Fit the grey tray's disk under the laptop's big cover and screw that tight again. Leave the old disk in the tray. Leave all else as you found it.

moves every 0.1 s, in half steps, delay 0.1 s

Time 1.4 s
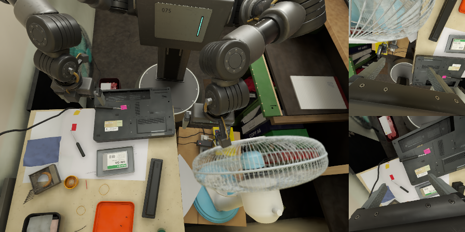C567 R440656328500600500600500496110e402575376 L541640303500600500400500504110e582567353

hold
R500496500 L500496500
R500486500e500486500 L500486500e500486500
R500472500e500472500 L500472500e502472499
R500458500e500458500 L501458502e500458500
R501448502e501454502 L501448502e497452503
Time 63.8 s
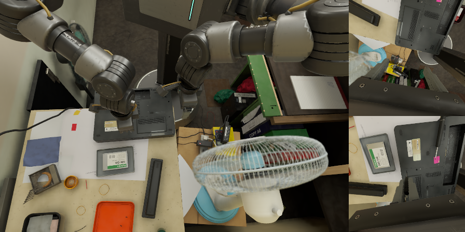C567 R477667312500600500500500600010e429574342 L526651328500600500488500599092e572544310

R501500502500628500500e502502499
R500500500500630500500e500500500
R500498500500630500500
R500500500500622500500e502502499
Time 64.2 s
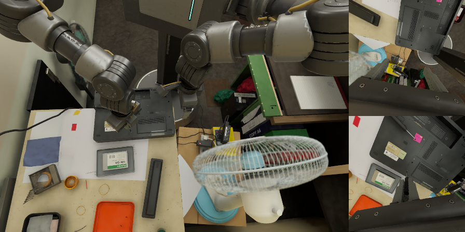C567 R477667312500600500578500562010e429575342 L526651328500600500488500599092e572544310

R500504500500578500500
R501506502
R501506502
R500504500499500498500
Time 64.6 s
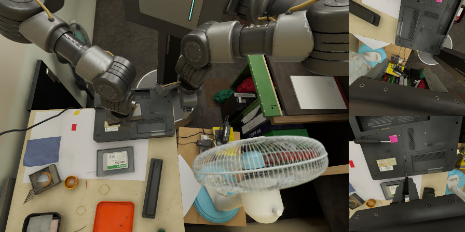C567 R477668312499600500598501521010e429575342 L526651328500600500488500599092e572544310

hold
hold
R500504500
R500504500500476500500e504492500
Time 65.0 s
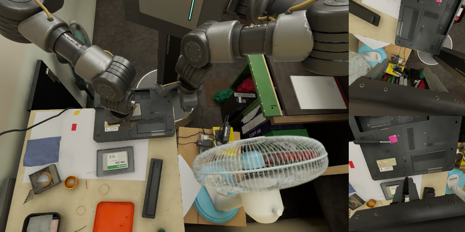C567 R477668312500600500598500520010e429575342 L526651329500600500488500599092e572544310

R500504500500430500500
R500504500500390500500e514474502
R500504500500372500500
R500504500500370500500
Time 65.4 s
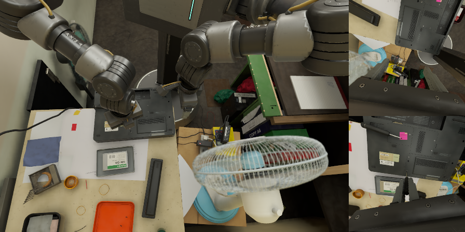C567 R477668312500600500574500567010e431571342 L526651329500600500488500599092e572544310

R500504500500370500500e519472503
R500504500500372500500
R498504501500372500500
R500504500500370500500e524470505
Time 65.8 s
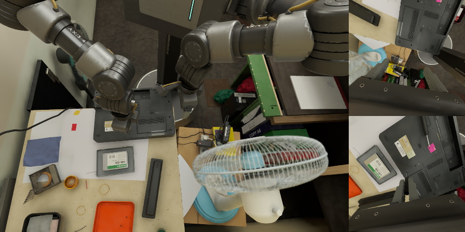C567 R477668312500600500506500600010e433566343 L526651328500600500488500599092e572544310

R499504498500370500500
R499504498499370503500e516486502
R500502500498372501500
R500504500498372501500e502500499
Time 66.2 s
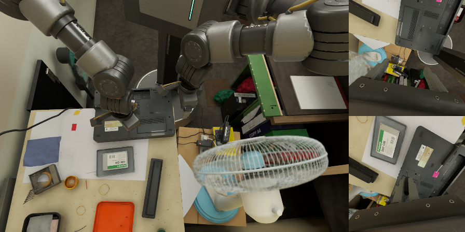C567 R477668312500600500418500558010e438561344 L526651329500600500488500599092e572544310

R499504498500370500500e497504499
R499504498500370500500
R499504498500372500500e497504499
R500502500500372500500
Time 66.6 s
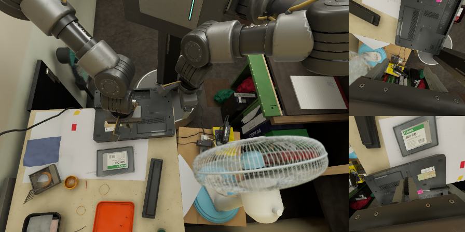C567 R477668312500600501404500472010e438561344 L526651329500600500488500599092e572544310

R500502500500370500500e496504500
R500504500500370500500e496504500
R500504500500372500500e496504500
R500504500500370500500e497504499
